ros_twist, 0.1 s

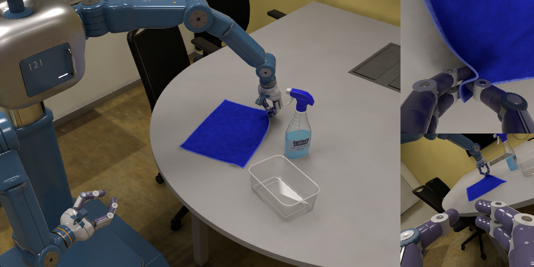R 469 -62 161, -22 98 -2, 88 18 -45, 20, tips 0 -19 145, 12 18 146, -12 18 147. L 431 730 31, -1 25 -97, -100 -7 0, 0, tips 0 5 145, 12 -3 148, -12 -1 146. Camera 1354 -531 1109, -58 55 -61, 71 71 -3

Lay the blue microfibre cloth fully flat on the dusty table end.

right_twist: {linear: {x: 0.000, y: 0.000, z: 0.000}, angular: {x: 0.00, y: 0.00, z: 0.00}}
right_gripper: {position: 0.020}
right_thumb: {thumb_x: 0.000, thumb_y: 0.000, thumb_z: 0.000}
right_index: {index_x: 0.000, index_y: 0.000, index_z: 0.000}
right_middle: {middle_x: 0.000, middle_y: 0.000, middle_z: 0.000}
left_twist: {linear: {x: 0.000, y: 0.000, z: 0.000}, angular: {x: 0.00, y: 0.00, z: 0.00}}
left_gripper: {position: 0.010}
left_thumb: {thumb_x: 0.000, thumb_y: 0.146, thumb_z: 0.044}
left_index: {index_x: 0.000, index_y: -0.132, index_z: 0.029}
left_middle: {middle_x: 0.000, middle_y: -0.122, middle_z: 0.029}
